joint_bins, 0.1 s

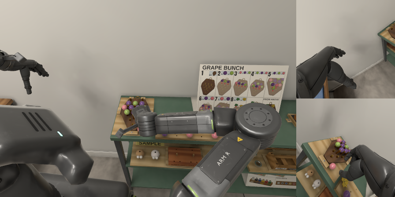R joints 121 46 -116 136 45 -61 76, 438 -104 105, 26 -4 -97, 86 47 21, 22, tips 15 21 124, 15 72 125, 6 43 74, -10 40 66, -21 39 59. L joints -10 122 37 106 104 -66 36, 466 332 290, 0 0 -100, -100 0 0, 96, tips 15 12 123, 21 -106 124, 4 -106 125, -13 -107 122, -28 -104 102. Torso joints 239. Base. Camera -26 -205 714, 71 10 -70, 11 -99 -2

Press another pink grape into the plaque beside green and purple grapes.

123 131 125 131 113 134 122 58 128 128 128 128 128 128 128 128 128 128 128 128 128 128 128 128 128 128 128 128 128 128 255 128 128 128 128 128 128 128 128 128 128 128 128 128 128 128 128 128 128 128
